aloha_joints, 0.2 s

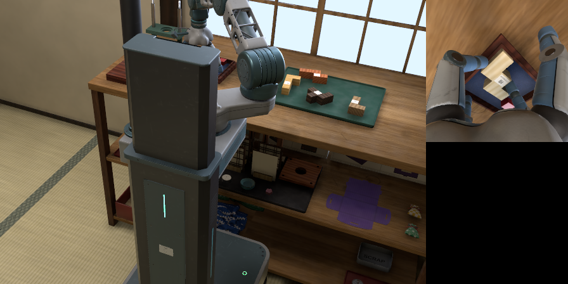R joints 49 -94 54 63 1 63 48, 529 230 826, 1 0 -100, 100 -8 1, 53, tips 0 -35 157, 98 0 156, 0 37 158, -97 0 156. Torso joints 545. Base. Camera -1109 -482 1737, 75 29 -59, 38 -92 3
[0.861, -1.649, 0.939, 1.096, 0.025, 1.101, 0.846, 0.33, 0.000, -0.035, 0.157, 0.098, 0.000, 0.156, 0.000, 0.037, 0.158, -0.097, 0.000, 0.156, 0.545, 0.000, 0.000, 0.000]

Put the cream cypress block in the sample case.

[0.863, -1.654, 0.939, 1.099, 0.031, 1.096, 0.843, 0.41, 0.000, -0.044, 0.157, 0.111, 0.000, 0.149, 0.000, 0.043, 0.157, -0.110, 0.000, 0.149, 0.545, 0.000, 0.000, 0.000]
